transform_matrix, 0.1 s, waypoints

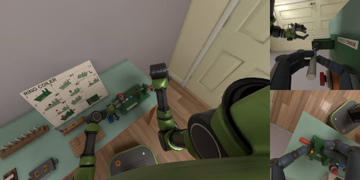R 473 -289 155, 0 0 -100, -82 57 0, 37, tips 0 -27 129, 12 27 131, -12 27 131. L 464 -83 92, 29 -95 9, 19 -3 -98, 3, tips 0 10 130, 12 -10 131, -12 -9 130. Base. Camera 99 -23 792, 51 -17 -84, -32 -95 0
right matrix: -0.574 -0.819 -0.001 0.473 -0.819 0.574 -0.005 -0.289 0.005 -0.001 -1.000 0.155; gripper: 0.037; thumb: 0.000 -0.027 0.129; index: 0.012 0.027 0.131; middle: -0.012 0.027 0.131
left matrix: -0.937 0.192 0.291 0.464 -0.302 -0.032 -0.953 -0.083 -0.174 -0.981 0.088 0.092; gripper: 0.003; thumb: 0.000 0.010 0.130; index: 0.012 -0.010 0.131; middle: -0.012 -0.009 0.130
base: 0.000 0.000 0.000

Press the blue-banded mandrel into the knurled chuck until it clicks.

right matrix: -0.574 -0.819 -0.002 0.473 -0.819 0.574 -0.004 -0.290 0.005 -0.001 -1.000 0.155
left matrix: -0.935 0.193 0.298 0.467 -0.310 -0.030 -0.950 -0.089 -0.174 -0.981 0.088 0.093; gripper: 0.000; thumb: 0.000 0.006 0.128; index: 0.012 -0.005 0.128; middle: -0.012 -0.005 0.129
